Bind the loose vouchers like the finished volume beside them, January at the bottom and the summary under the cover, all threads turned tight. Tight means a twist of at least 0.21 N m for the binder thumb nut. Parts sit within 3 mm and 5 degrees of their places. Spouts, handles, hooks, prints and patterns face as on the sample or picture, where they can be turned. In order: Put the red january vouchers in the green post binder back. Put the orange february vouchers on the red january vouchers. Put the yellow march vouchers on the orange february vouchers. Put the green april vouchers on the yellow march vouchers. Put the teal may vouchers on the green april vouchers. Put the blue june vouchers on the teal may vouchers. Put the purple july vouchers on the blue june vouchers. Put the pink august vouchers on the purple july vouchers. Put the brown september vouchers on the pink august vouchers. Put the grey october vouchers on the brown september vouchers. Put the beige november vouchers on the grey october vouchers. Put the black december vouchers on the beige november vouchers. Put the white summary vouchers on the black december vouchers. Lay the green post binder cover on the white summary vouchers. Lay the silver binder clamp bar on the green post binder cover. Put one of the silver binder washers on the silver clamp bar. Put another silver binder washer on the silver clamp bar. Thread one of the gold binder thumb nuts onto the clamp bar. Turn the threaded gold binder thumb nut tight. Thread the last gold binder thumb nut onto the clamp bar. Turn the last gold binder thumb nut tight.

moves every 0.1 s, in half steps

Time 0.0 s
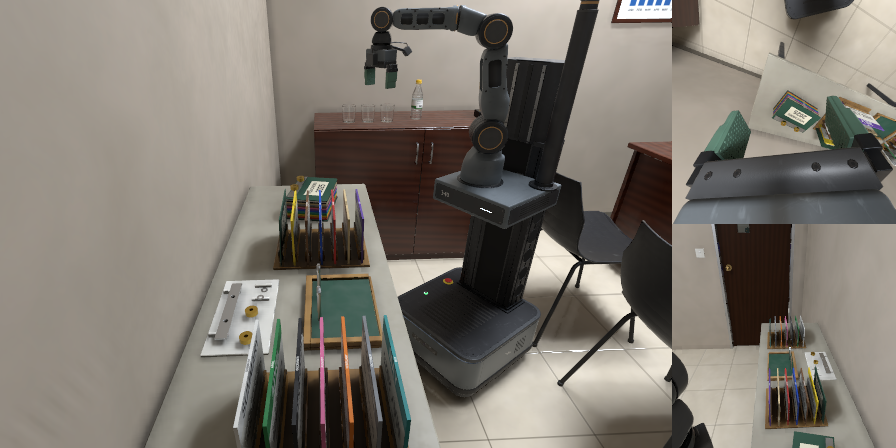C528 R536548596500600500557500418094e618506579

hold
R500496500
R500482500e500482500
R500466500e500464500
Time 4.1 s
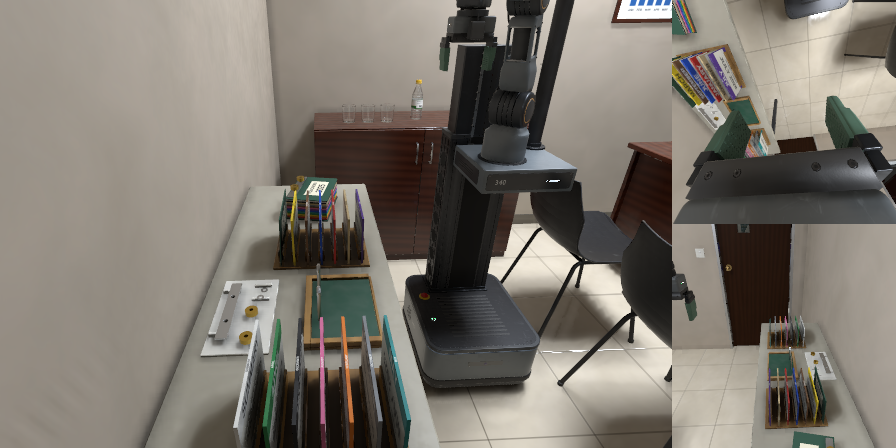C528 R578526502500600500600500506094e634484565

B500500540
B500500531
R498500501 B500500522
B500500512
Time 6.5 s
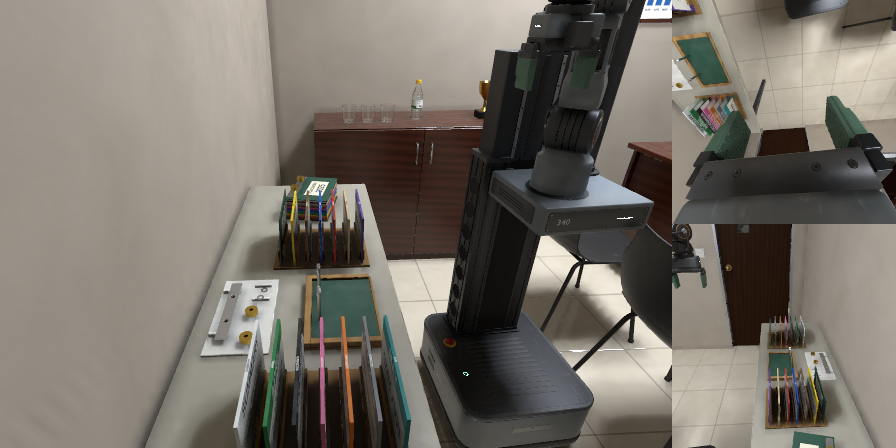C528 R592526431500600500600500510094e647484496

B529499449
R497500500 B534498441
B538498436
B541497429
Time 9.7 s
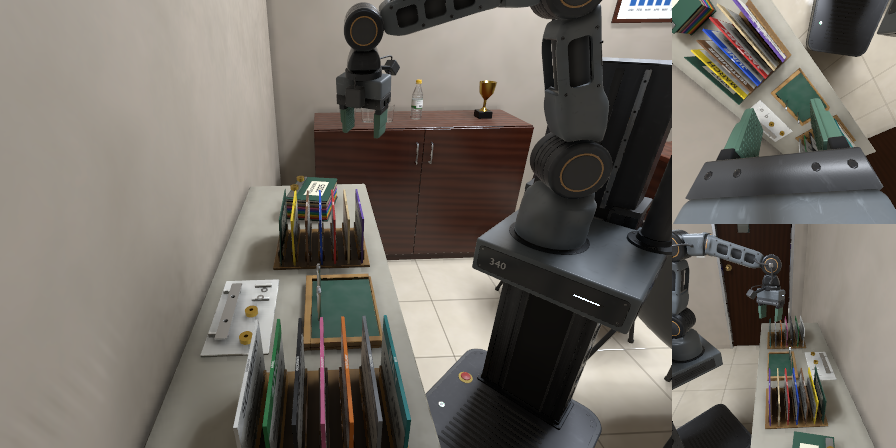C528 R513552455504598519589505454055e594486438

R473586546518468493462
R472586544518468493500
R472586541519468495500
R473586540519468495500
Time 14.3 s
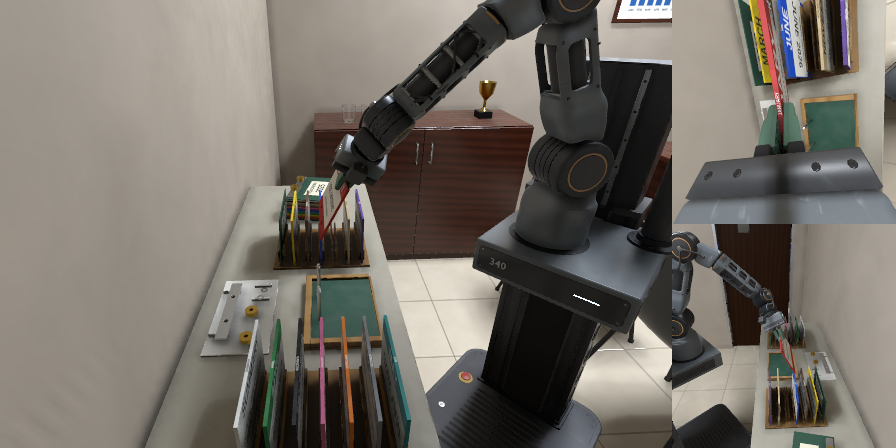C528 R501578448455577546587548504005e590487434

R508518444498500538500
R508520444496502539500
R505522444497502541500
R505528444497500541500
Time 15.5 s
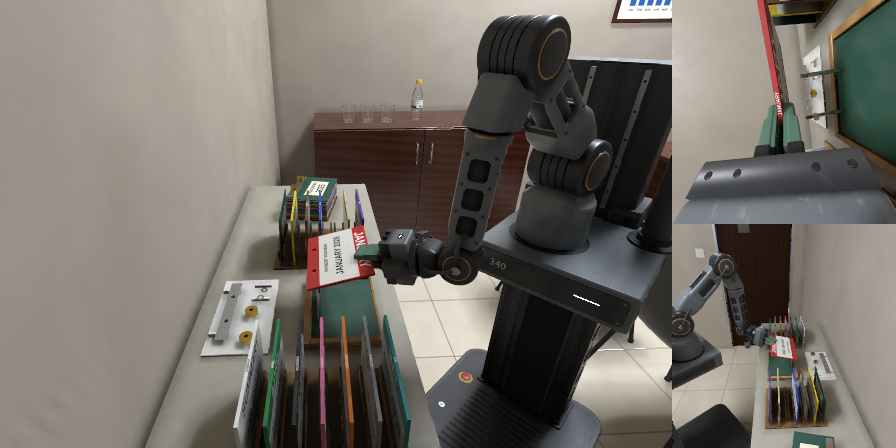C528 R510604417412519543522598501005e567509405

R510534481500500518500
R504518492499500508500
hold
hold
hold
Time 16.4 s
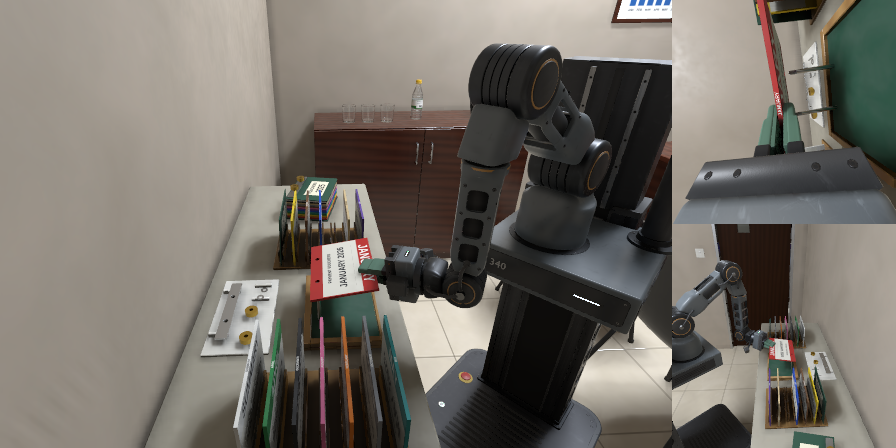C528 R511609416411514544517599501005e563518398

R500512500
R499520498
R499536498500500497500
R500550500499500493500
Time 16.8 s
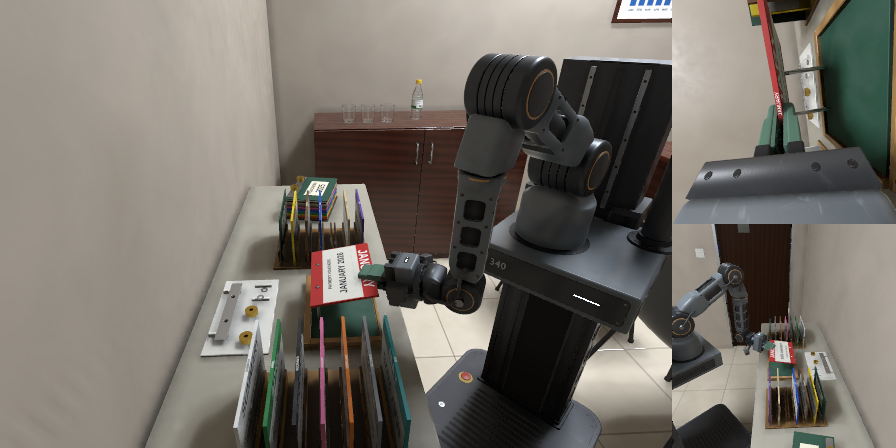C528 R511614415412515544517598501005e561522396

R498564501500500490500
R498570501500500490500
R500560500501500492500
R500540500
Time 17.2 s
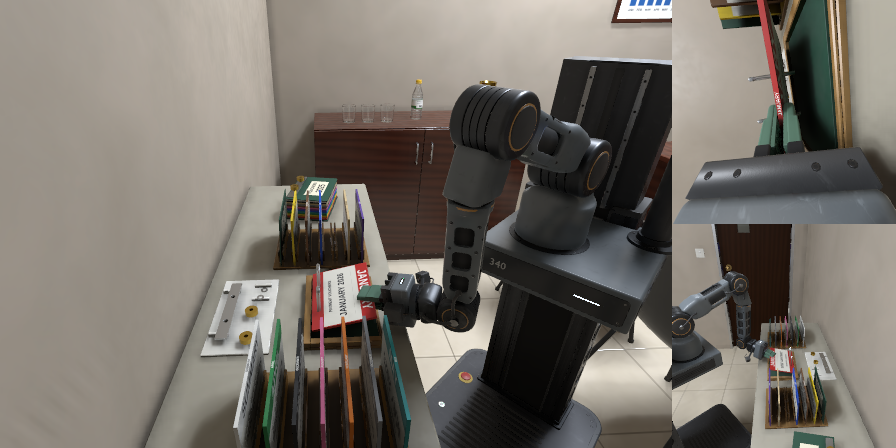C528 R511627416413521544524597501005e556532394

R500518500
hold
R500500500
hold
R500500500500500500510
R500498500500500500509
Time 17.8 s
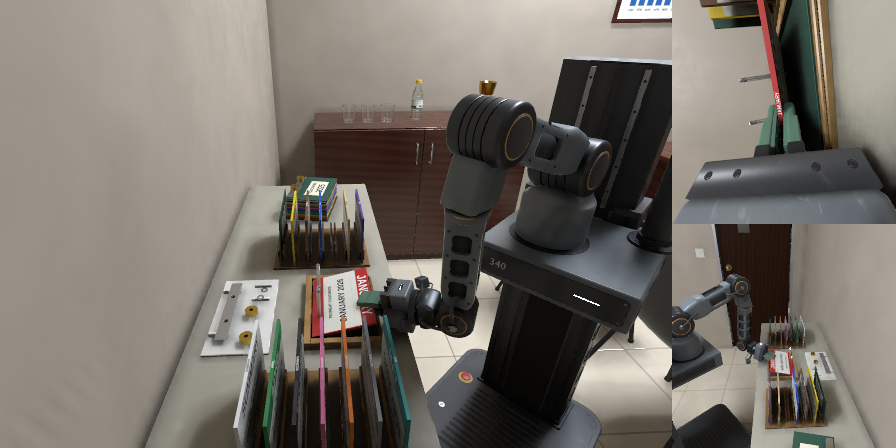C528 R511630416413522544525597501005e555534393

hold
R500500500
hold
hold
R503500497
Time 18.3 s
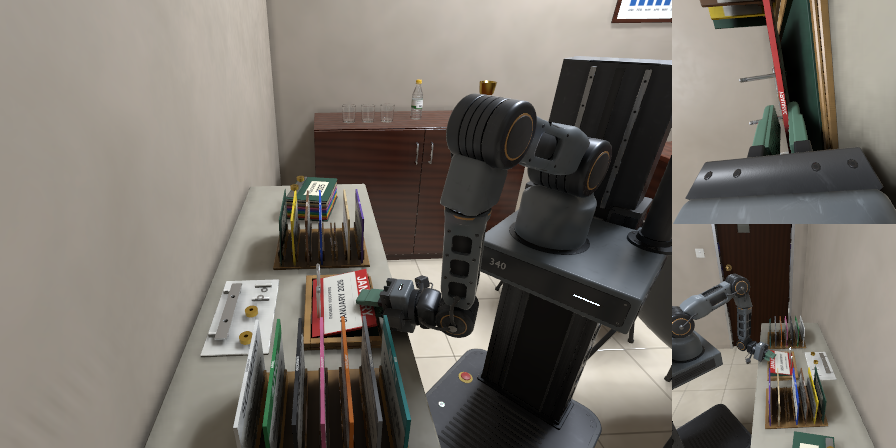C528 R511630416413522544525597501014e555534393

R518500493
R537498488
R550494482
R549484478499500496508
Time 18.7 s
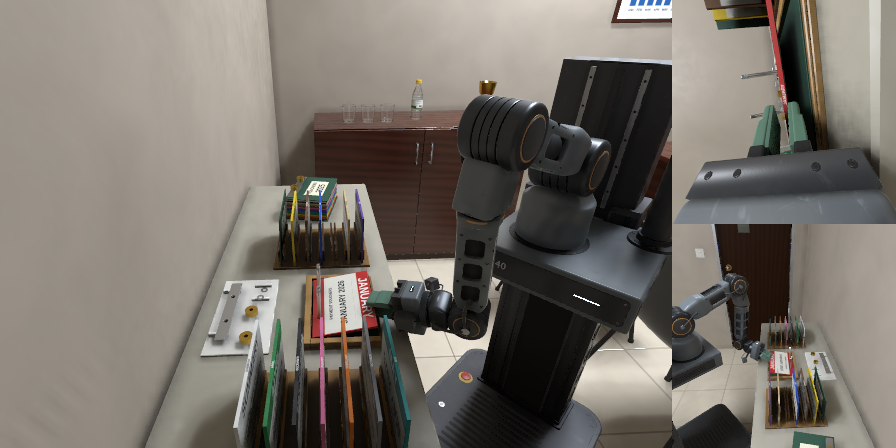C528 R517629413413522544525597501014e559534389

R527454473500500484500
R502424467500500472500
R486414455499498464500
R479416443499498462500
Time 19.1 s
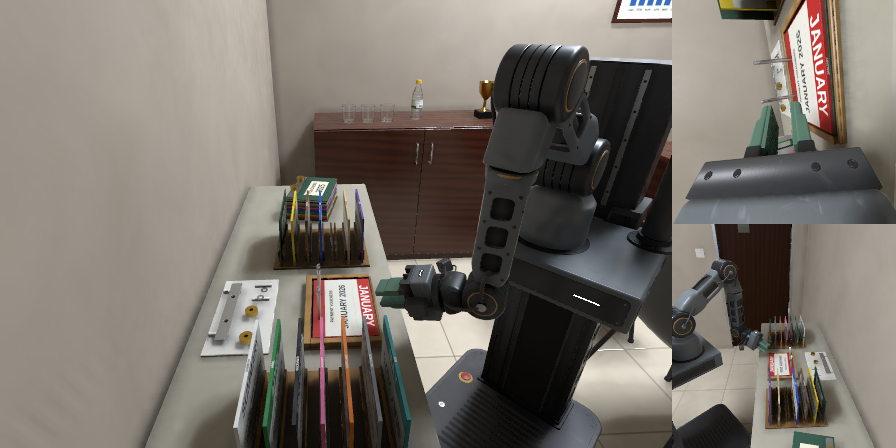C528 R520616406418536544541591501022e570514393

R477422434501498460500
R477430434501498460500
R477444434501498460500
R477454434501498460500
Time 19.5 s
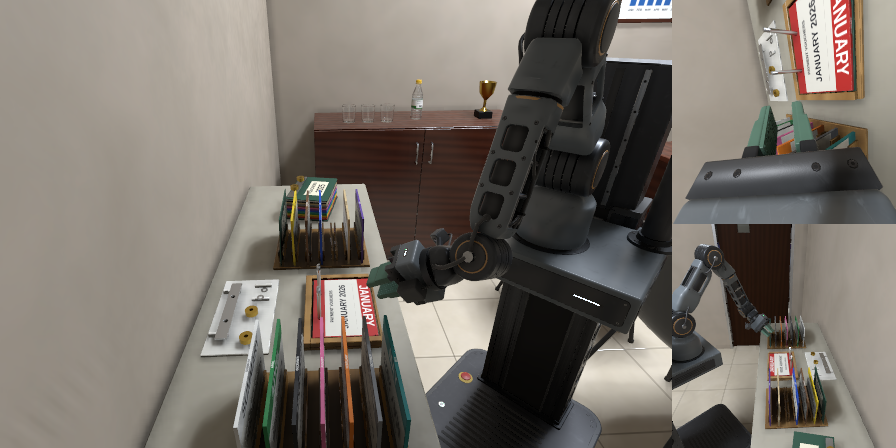C528 R515602392431558543565576502022e581500402

R478466435501498460500
R481476436501498460500
R481488436501498460500
R481494436500498459500
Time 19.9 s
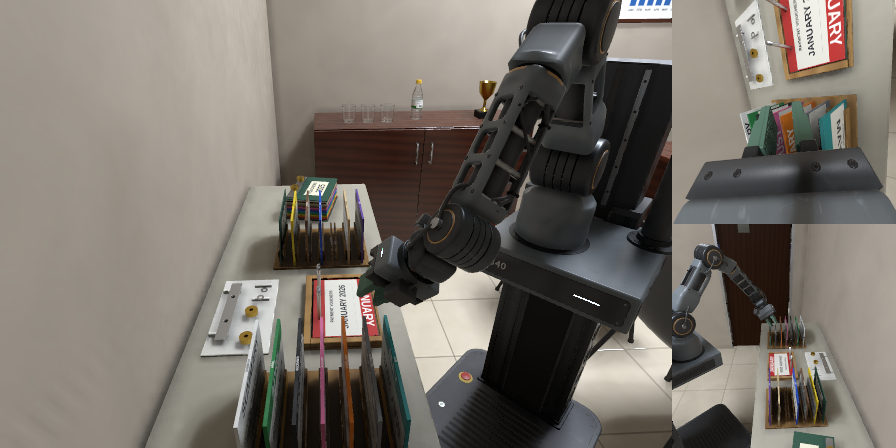C528 R510596378450575543584555503022e580501401

R481500436500500459500
R482502437501500460500
R482504437501498460500
R481502436499498462500
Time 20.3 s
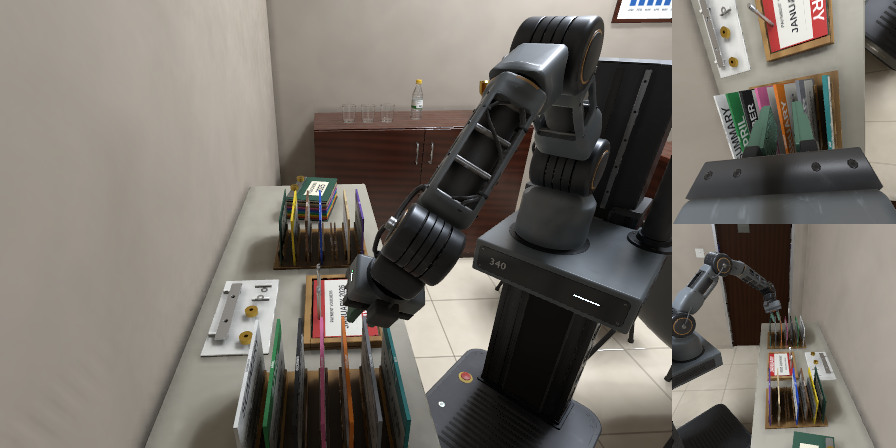C528 R506596365474586543596528503022e573511395

R477506431499500462500
R477514428499500464500
R480518438498500473500
R486516457499498483500
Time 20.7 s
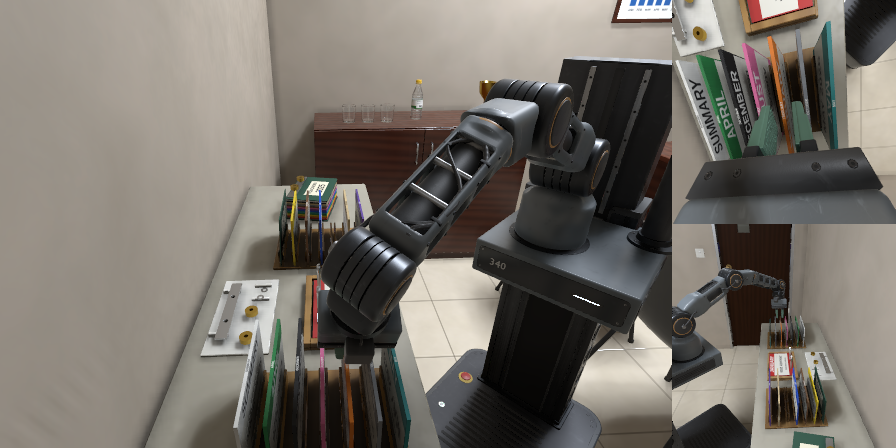C528 R502599351496590542600503503022e563531386

R492508478
R496504493
hold
hold
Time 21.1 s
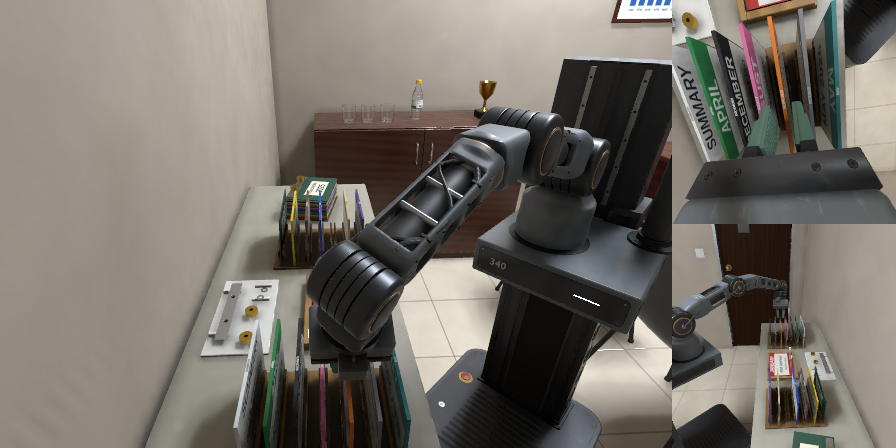C528 R501600348499591542600500504022e562537384

R498516501
R498534501
R498548501
R500550500500502500500
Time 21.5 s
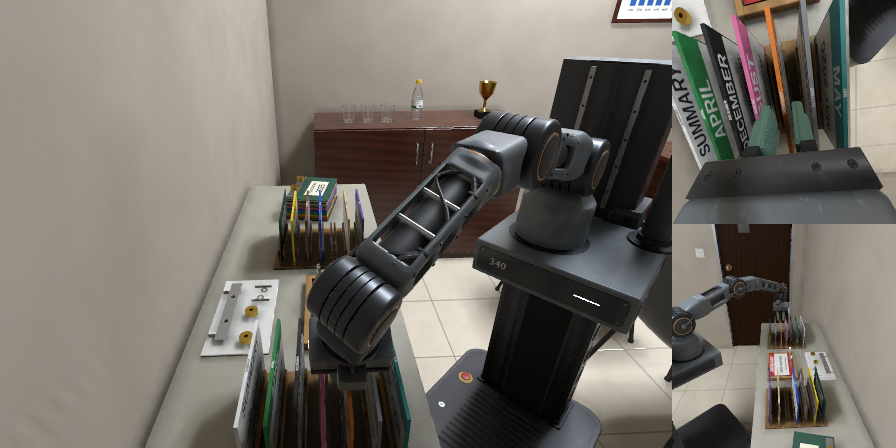C528 R501606348499591542600500504022e561539384

R500544500
R500532500
R500518500
hold
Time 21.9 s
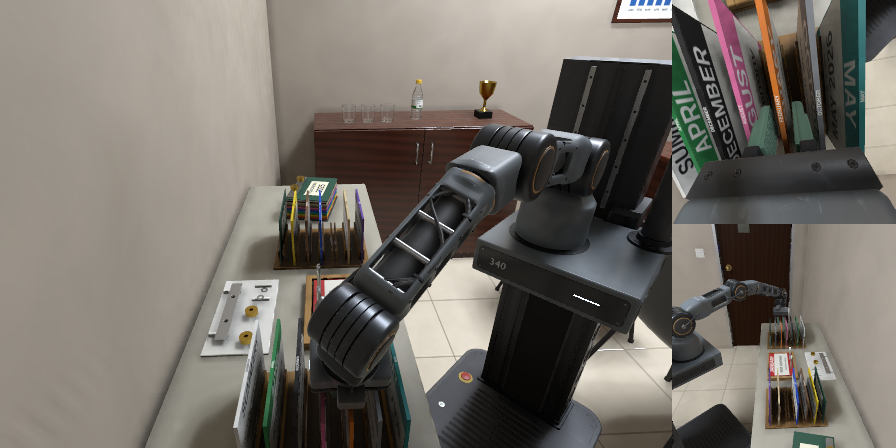C528 R501613348499591542600500503022e560543383

hold
R500498500500500500478
hold
hold
hold
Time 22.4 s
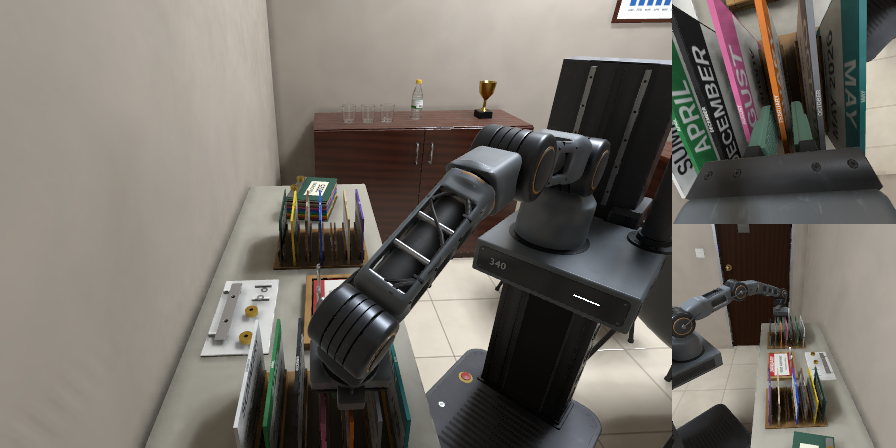C528 R501613348499591542600500503016e560543383

hold
hold
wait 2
R498498501
R498480504
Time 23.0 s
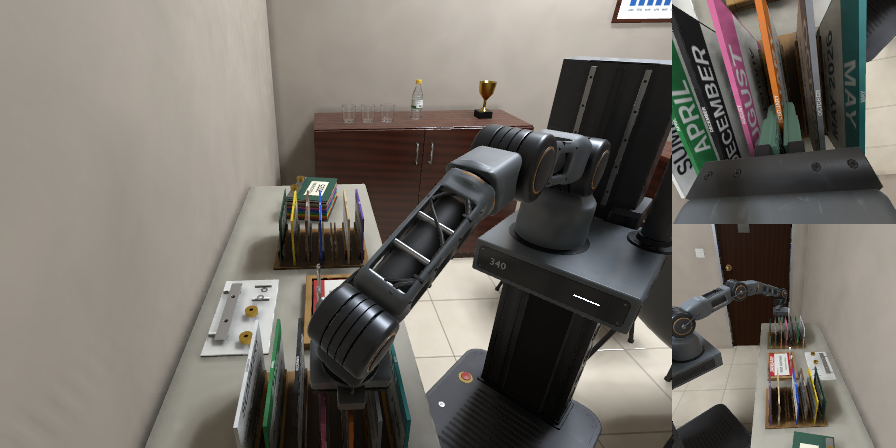C528 R501613348499591542600500503005e560543383

R498456510
R498426517
R499404521
R499392524
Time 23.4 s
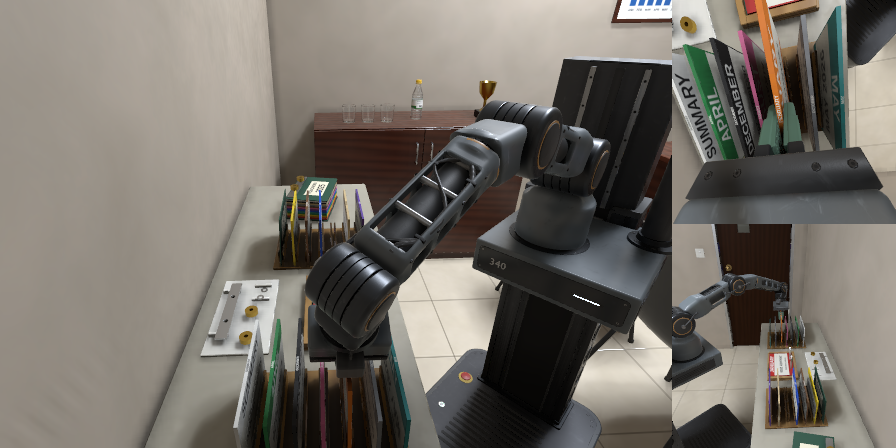C528 R501600351499591542600500503005e562533386

R500390526501500502500
R502400537502500509500
R504414549501500517500
R507448556499500527500
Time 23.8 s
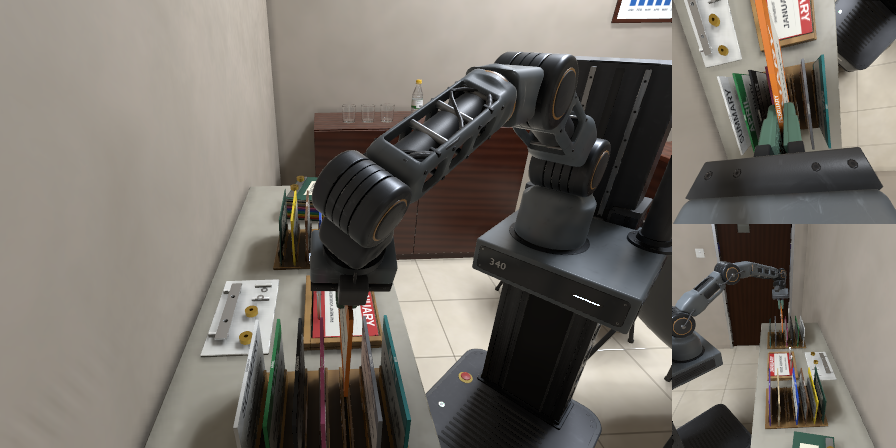C528 R501579359493590542600506503005e567517393

R510482559500500534500
R513502559501500538500
R511506558499500540500
R511508558498500538500
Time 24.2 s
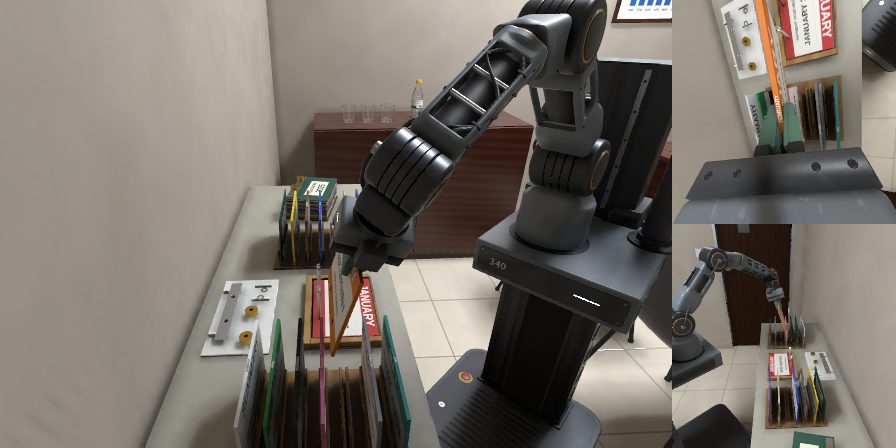C528 R503577371469586541594533503005e577502403

R510510559499500537500
R507514559501500538500
R507516559499502540500
R504518559499502540500
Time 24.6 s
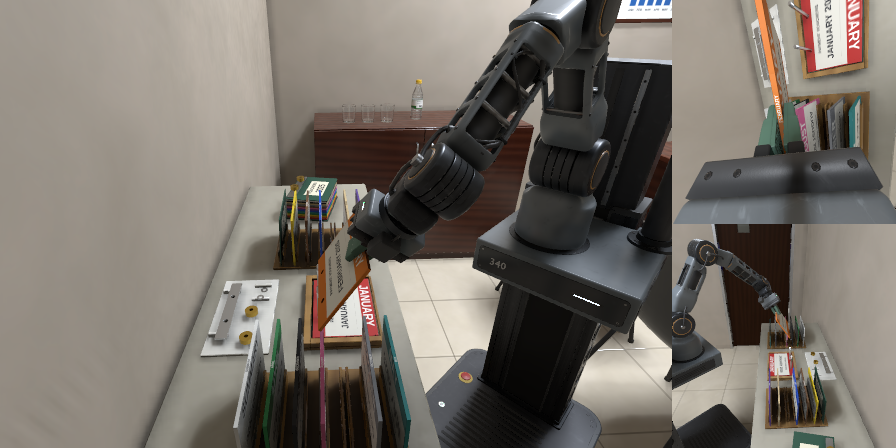C528 R505580383446574541582558502005e584495409

R504518559499500540500
R503522557499500540500
R503528557499500540500
R504538559501500538500
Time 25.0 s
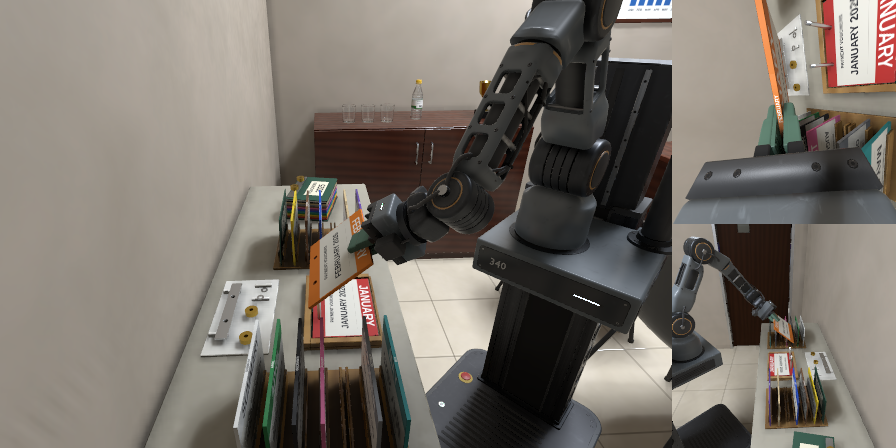C528 R506585396428556540562578502005e585493412

R506546557499500540500
R510556554497500541500
R511564551496500539500
R511570548498500538500
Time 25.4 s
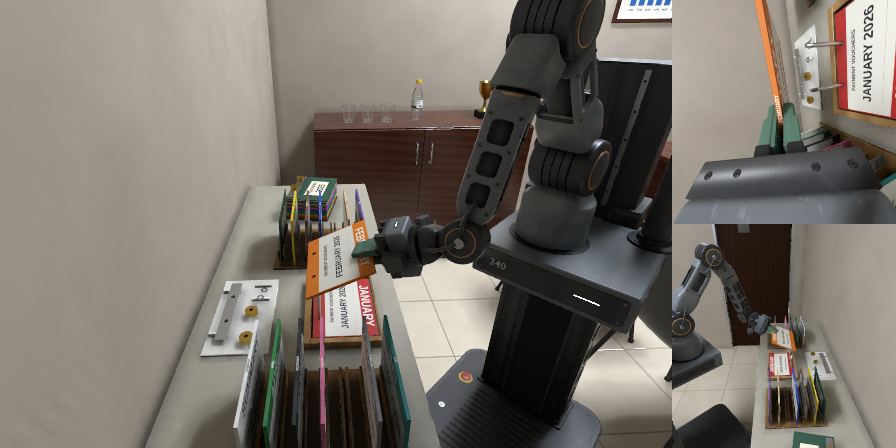C528 R508596408415534540538593501005e576500407

R511568545498500535500
R511554535499500527500
R508538525500500518500
R503518513499502511500
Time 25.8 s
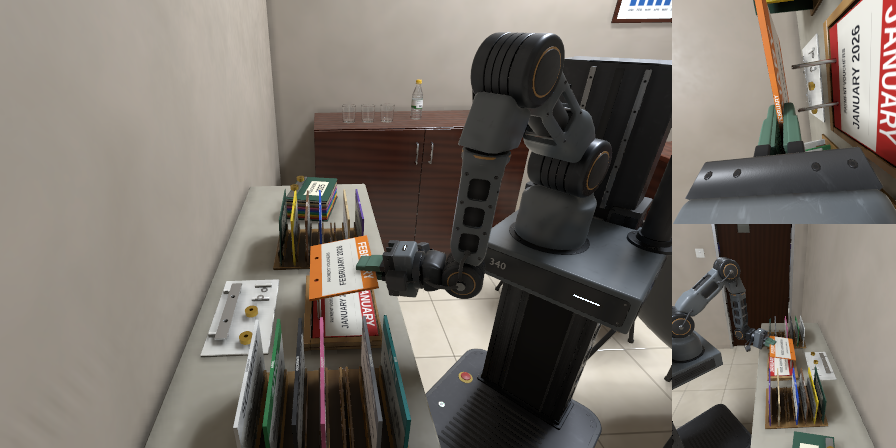C528 R510608415410516539518598501005e563515400

R501506504
R500500500
hold
hold
R501504502
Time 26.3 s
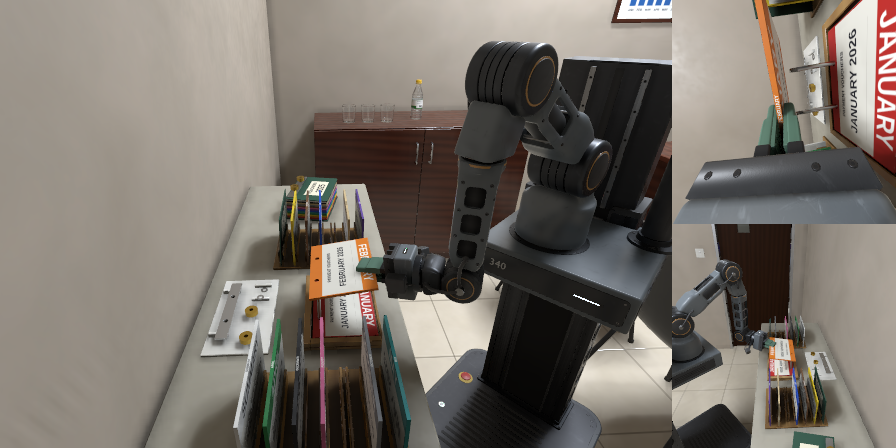C528 R510609416410515540516599500005e562517400

R504510502503500500500
R503516500
R500520500
R500534500499500498500
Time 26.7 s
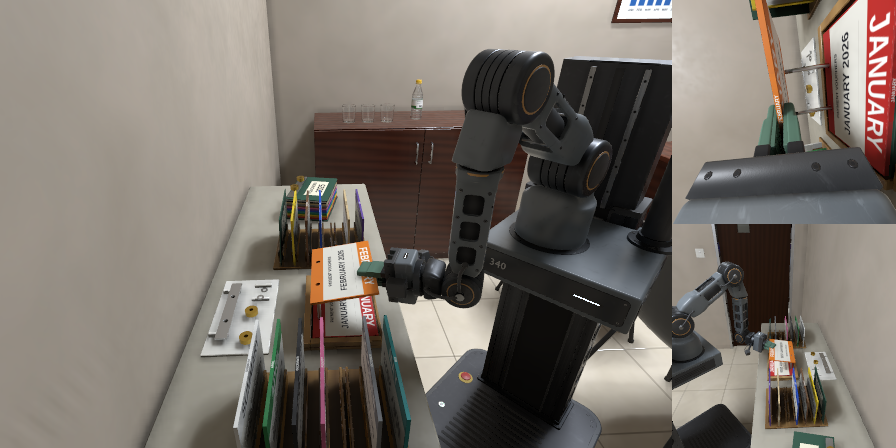C528 R510612416410514540516599502005e560520398

R500550500499500496500
R500564500501498494500
R500570500502498493500
R500558500501500494500
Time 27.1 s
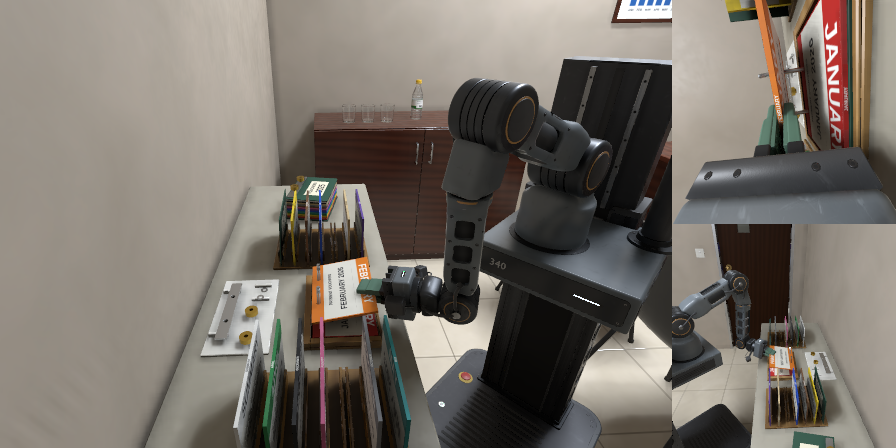C528 R510624416410517539520598502005e555531396

R500538500
R500518500
hold
hold
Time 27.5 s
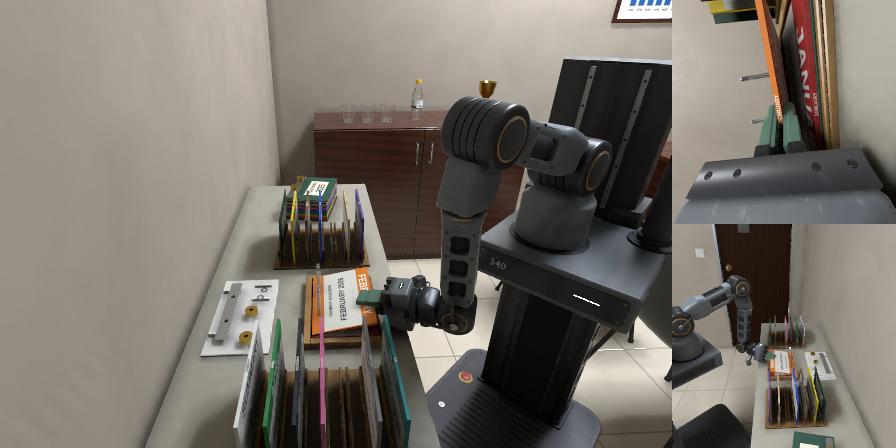C528 R510630416410519540521598502005e554535394

hold
R500500500500500500510
R500500500500500500509
hold
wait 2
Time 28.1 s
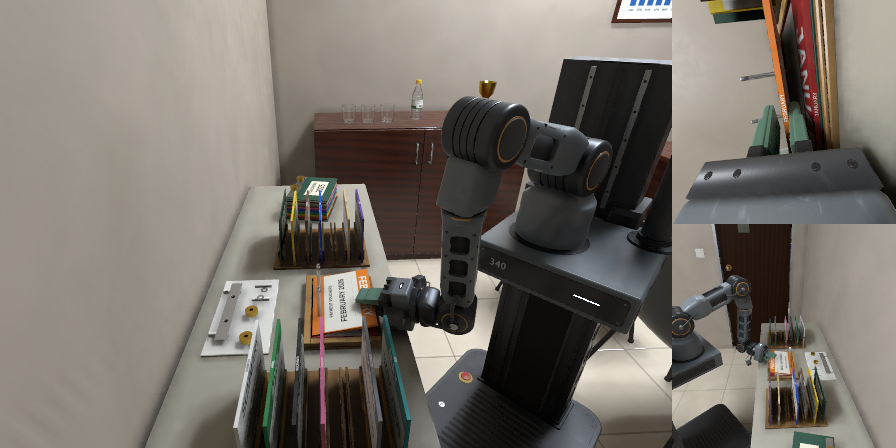C528 R510630416410519540521598501015e554535394

hold
R509498498
R526498491
R543498486
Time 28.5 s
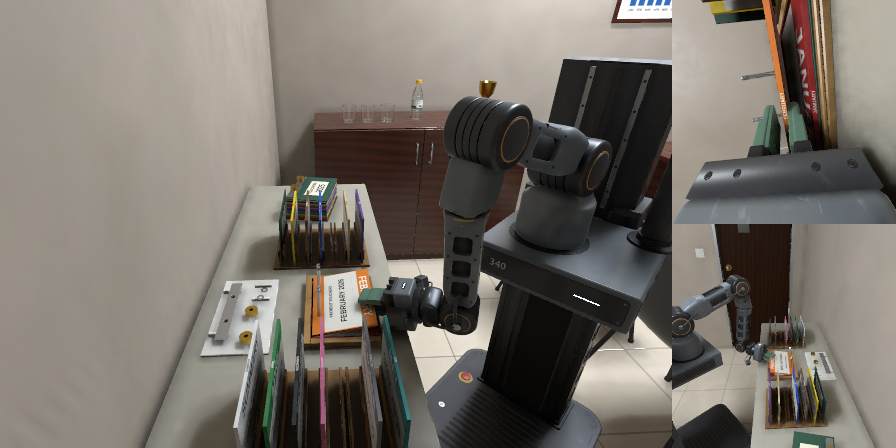C528 R513629415410519540521598501014e555535393

R553500482
R540482493502502493508
R514450507503504482500
R480428527504506473500
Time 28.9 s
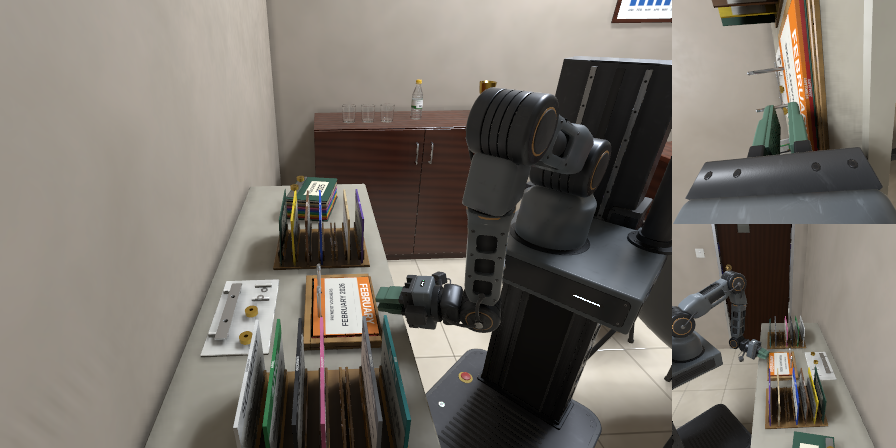C528 R520625414412524541527596502014e561528390

R457428546506506466500
R445432556506506464500
R440434560506508464500
R440438560506508464500
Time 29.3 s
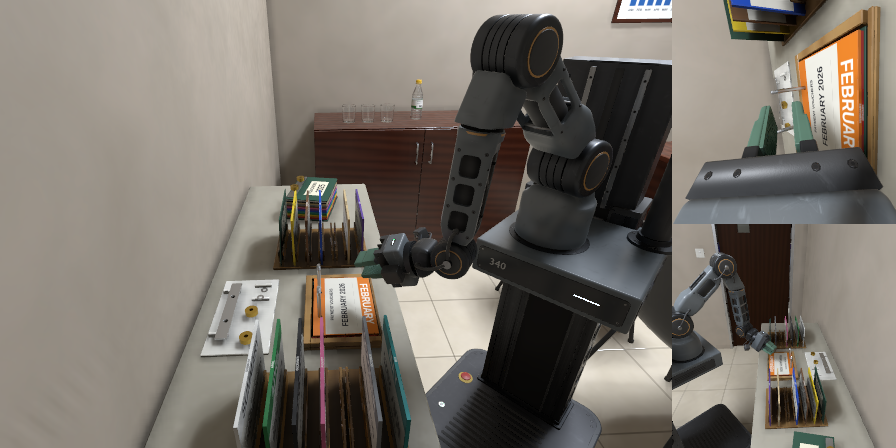C528 R510610424423543547550586504022e566506410

R442444561506506464500
R444452564506504464500
R447460565505504462500
R450468565502502462500
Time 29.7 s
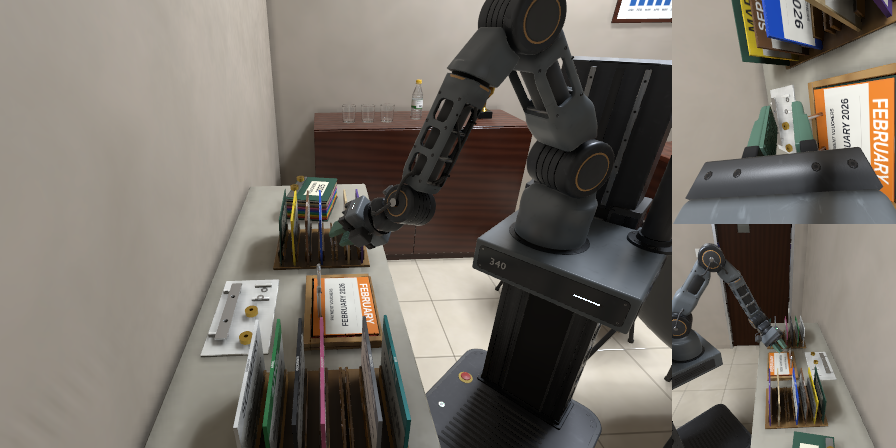C528 R498600438438560551572570504022e571498424

R451474566501500463500
R454482569501500463500
R455490568501500460500
R456496570499500462500
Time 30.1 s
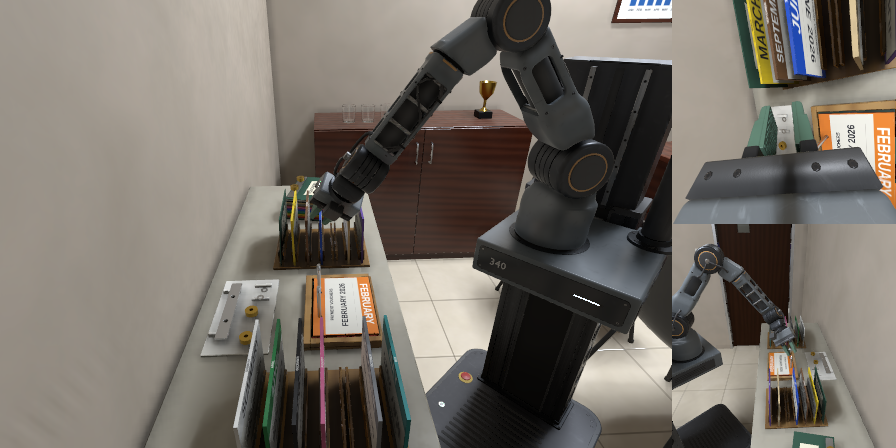C528 R488596452457574551588548504022e569498432

R459500570498500463500
R460502571497500461500
R459502570497498461500
R459506570497498461500
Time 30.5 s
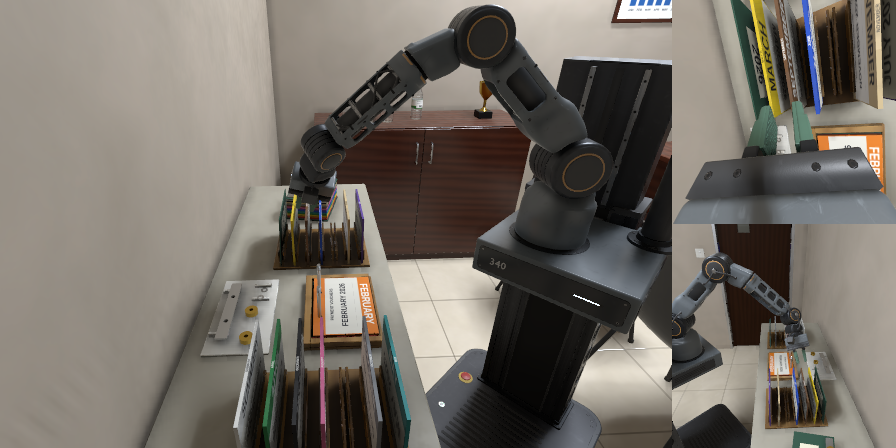C528 R479596467479584549597523503022e560506439

R459512570496498464500
R463516562497498471500
R471516550499498480500
R483512530500500490500
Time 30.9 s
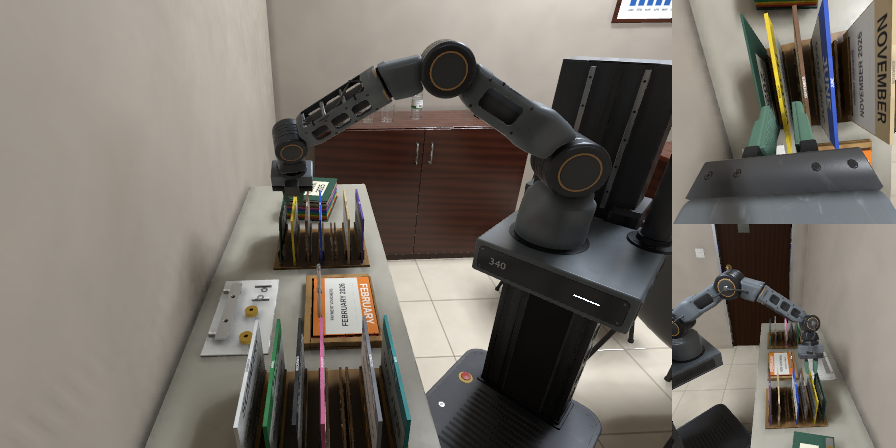C528 R472599480497588547600501503022e549519445

hold
hold
hold
hold
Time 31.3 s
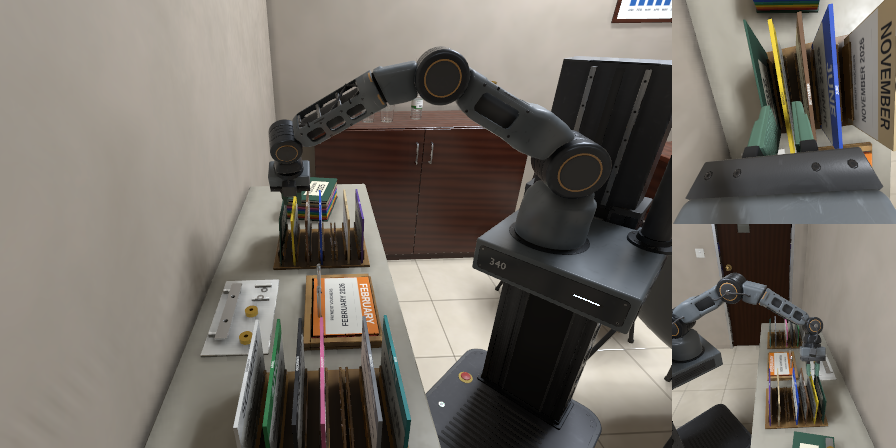C528 R471600481499588547600500503022e548521446

hold
R500518500
R498536501
R498548501
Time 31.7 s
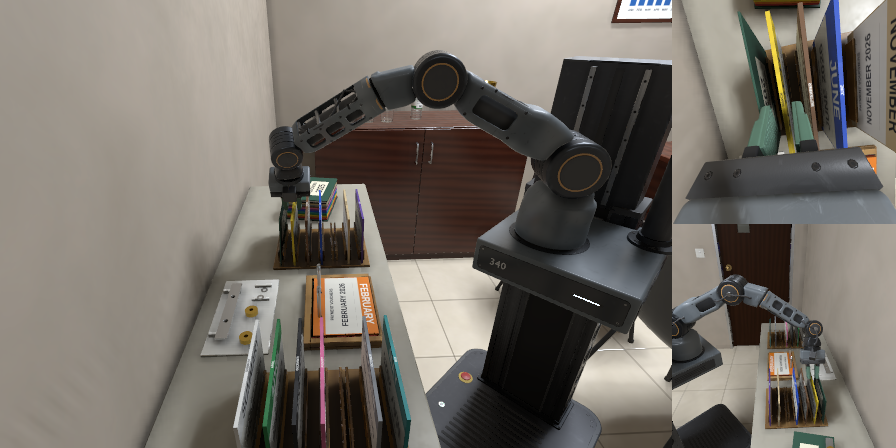C528 R471605481499588547600500503022e547523446

R499548498
R502542499
R500534500
R500518500
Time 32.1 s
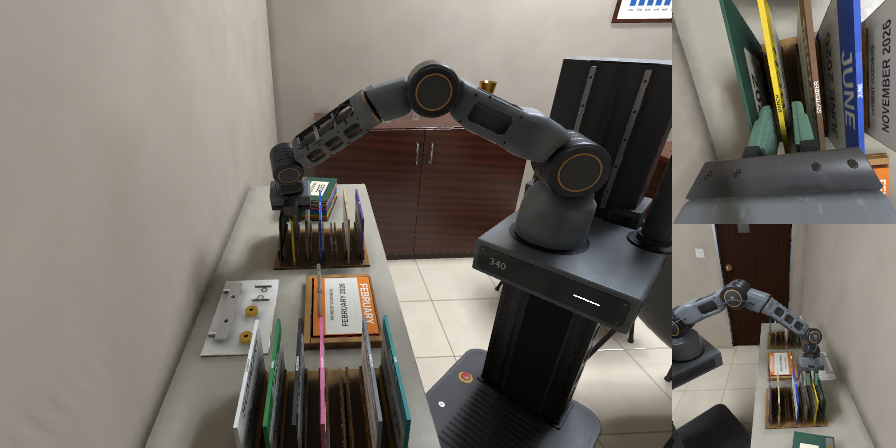C528 R471613481499588547600500503022e545527446

hold
hold
R500500500500500500478
hold
hold
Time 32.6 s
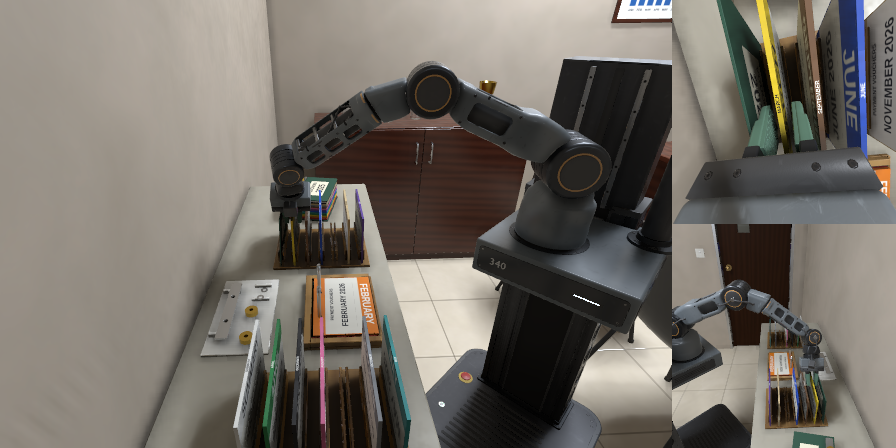C528 R471613481499588547600500503017e545528446

R500498500
hold
hold
R499496498
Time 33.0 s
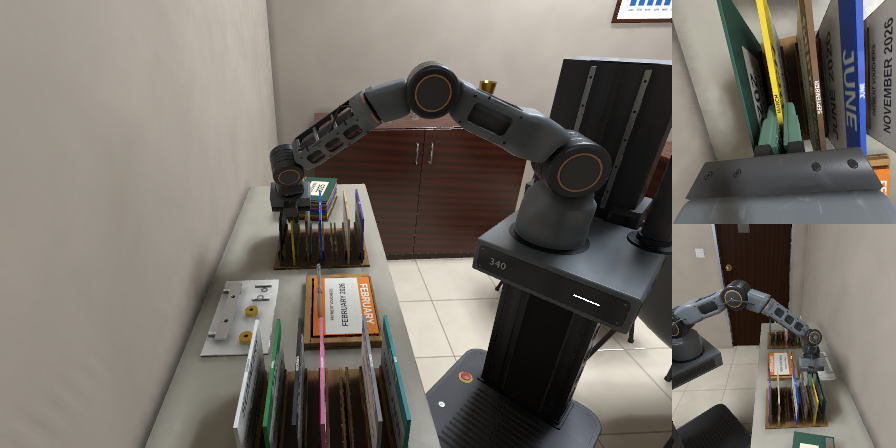C528 R471613481499588547600500503005e545527446

R499478493
R500456484
R501428476
R503408469
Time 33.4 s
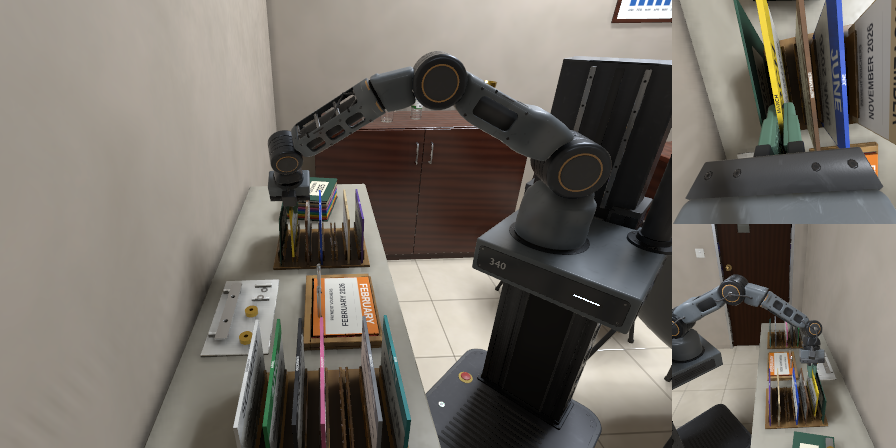C528 R471602478499588547600500503005e547523445

R502396465
R504394461
R507398455501500507500
R514414447500500516500
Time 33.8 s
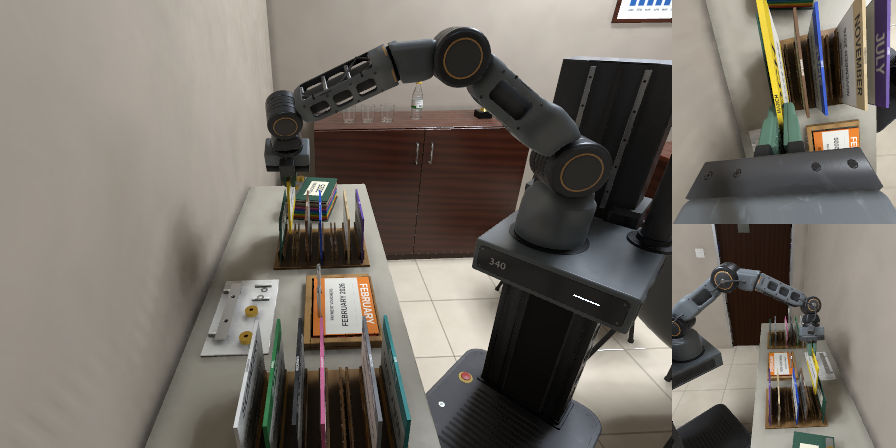C528 R472581469495588547600504503005e554512440

R521446441499500527500
R526482437500500534500
R529502437498500538500
R530508439498500538500
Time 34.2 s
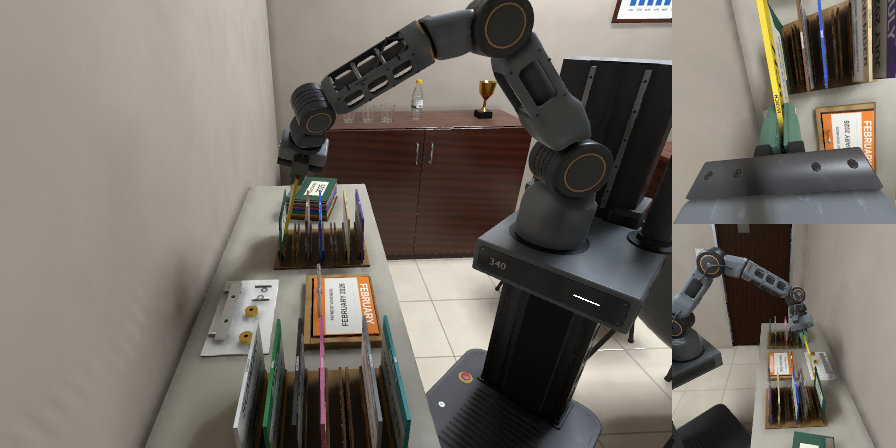C528 R477577456474585546596528503005e566500435

R528510440499500540500
R527512441499500540500
R526514440498500538500
R524516441498500538500
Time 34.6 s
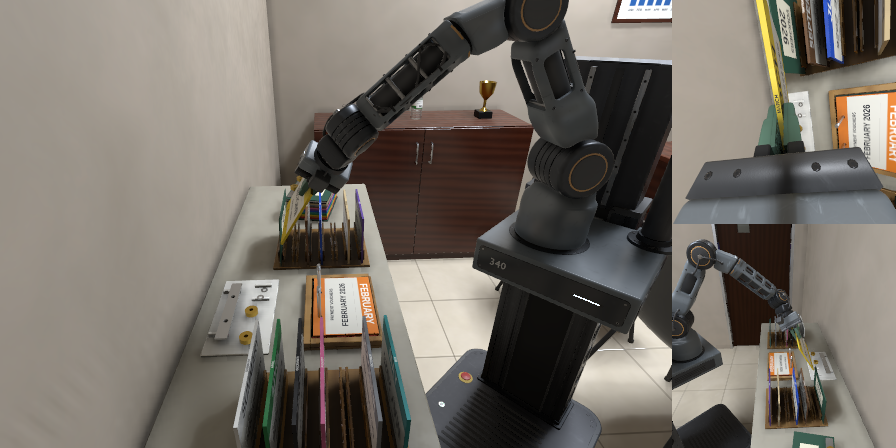C528 R483580443451574546584554503005e575494431

R523518440498500538500
R524522441499500540500
R528528443497502541500
R534534446497500541500
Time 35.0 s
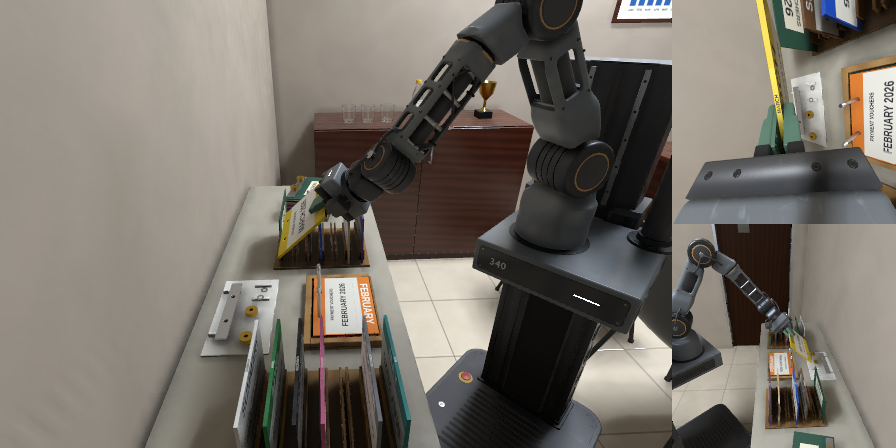C528 R489585431432558546565576502005e578493426

R539542450497500541500
R547550453497500541500
R554558458496500539500
R558562463498500538500
